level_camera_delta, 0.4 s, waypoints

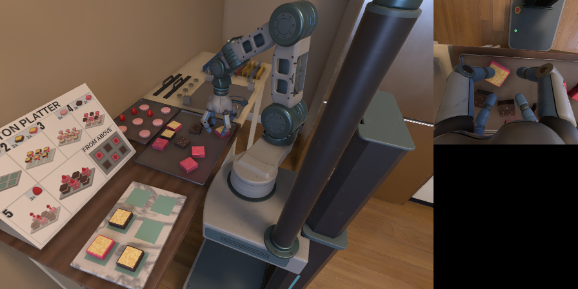R 36 590 795, 0 100 -1, -89 -1 -46, 66, tips 0 -43 157, 42 0 157, 0 42 157, -43 0 157. Base. Camera 645, 3 66 75, 100 -5 0

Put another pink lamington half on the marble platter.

R512503520501502500501t500500500i500500500m500500500r500500500 B500500500
